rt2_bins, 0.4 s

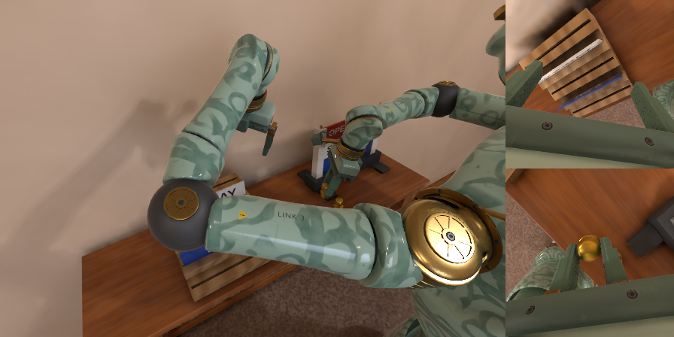R 441 131 120, 13 28 -95, 90 -44 0, 27. L 515 343 304, 33 8 -94, -63 -73 -28, 110. Base. Camera 1 511 638, 74 -27 -61, -40 -91 -8

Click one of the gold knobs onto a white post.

0 155 114 197 128 128 130 254 128 128 128 128 128 128 0 128 128 128
